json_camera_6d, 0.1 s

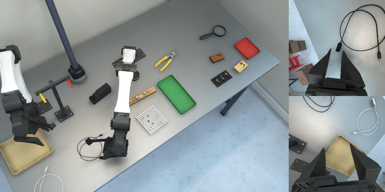R -449 186 1314, 12 65 75, -11 76 -64, 75. L -191 279 1377, -25 72 65, -9 -69 72, 34. Camera 1407, 8 -45 -89
{"right": {"position": [-0.449, 0.186, 1.314], "rotation": [0.986, 0.007, -0.164, -0.112, 0.759, -0.641], "gripper": 0.075}, "left": {"position": [-0.191, 0.279, 1.377], "rotation": [-0.963, -0.127, -0.237, -0.088, -0.686, 0.723], "gripper": 0.034}}

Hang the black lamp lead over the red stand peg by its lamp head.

{"right": {"position": [-0.449, 0.186, 1.314], "rotation": [0.986, 0.007, -0.164, -0.112, 0.759, -0.641], "gripper": 0.075}, "left": {"position": [-0.192, 0.284, 1.386], "rotation": [-0.962, -0.126, -0.241, -0.087, -0.698, 0.711], "gripper": 0.034}}
